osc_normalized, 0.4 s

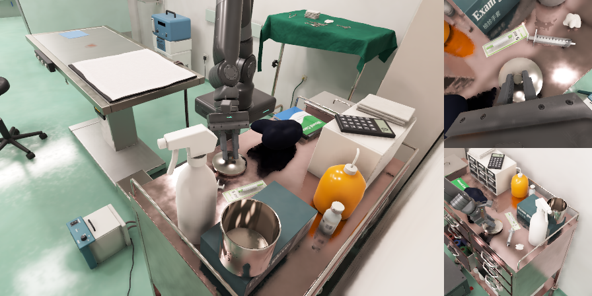R 398 -392 936, 51 -30 -81, -50 -87 0, 20. Camera 766 -811 1403, -54 56 -62, 68 73 7

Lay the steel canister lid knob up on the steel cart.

[0.000, 0.000, -0.003, 0.000, 0.000, 0.000, 0.24]
